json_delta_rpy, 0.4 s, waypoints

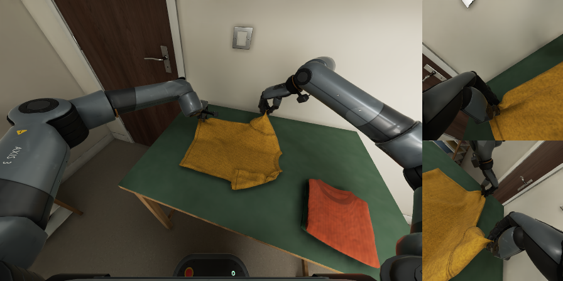R 650 -244 173, 15 -10 -98, 55 84 0, 0, tips 18 42 122, 24 57 123, 6 52 125, -13 51 121. L 719 37 89, 25 -3 -97, -96 12 -25, 0, tips 16 -32 123, 24 -48 124, 6 -48 125, -13 -47 121. Base. Head 0 46. Camera 132 0 524, 70 0 -72, 0 -100 0

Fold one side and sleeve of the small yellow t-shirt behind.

{"right": {"position": {"x": -18.6, "y": 6.6, "z": -8.9}, "rotation": {"roll": 0.5, "pitch": 0.4, "yaw": 0.0}, "thumb": {"thumb_x": 3.3, "thumb_y": 24.2, "thumb_z": -11.7}, "index": {"index_x": -0.5, "index_y": -9.6, "index_z": -3.7}, "middle": {"middle_x": 0.0, "middle_y": -9.5, "middle_z": -4.7}, "ring": {"ring_x": -0.1, "ring_y": -0.1, "ring_z": 0.0}}, "left": {"position": {"x": -9.3, "y": 3.2, "z": -5.1}, "rotation": {"roll": 0.0, "pitch": 0.1, "yaw": 0.0}, "thumb": {"thumb_x": 4.0, "thumb_y": -29.3, "thumb_z": -11.6}, "index": {"index_x": -1.1, "index_y": 15.8, "index_z": -7.4}, "middle": {"middle_x": 0.0, "middle_y": 9.2, "middle_z": -5.0}, "ring": {"ring_x": -0.4, "ring_y": 0.1, "ring_z": 0.0}}, "head": {"pan": -0.1, "tilt": 0.0}}
